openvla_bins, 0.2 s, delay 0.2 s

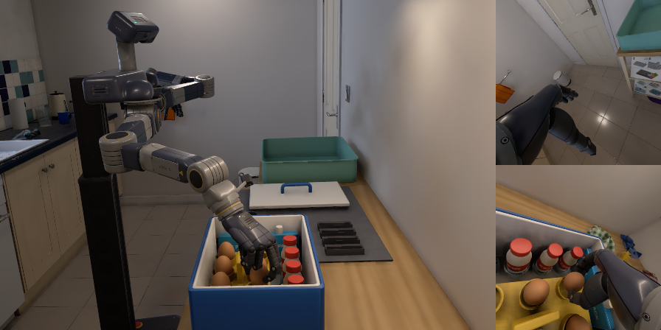R 25 229 934, 5 96 27, 80 12 -59, 35, tips 14 20 124, 24 70 125, 6 69 125, -10 43 56, -22 42 51. L -381 -248 2232, 4 96 26, -58 24 -78, 96, tips 15 12 123, 21 -106 124, 4 -106 125, -13 -107 122, -28 -104 102. Base. Camera 612, -4 -96 -27

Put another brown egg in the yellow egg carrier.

128 128 128 127 128 129 53 128 128 128 128 128 128 128 128 128 128 128 128 128 128 128 128 128 128 128 128 128 255 128 128 128 128 128 128 128 128 128 128 128 128 128 128 128 128 128 128
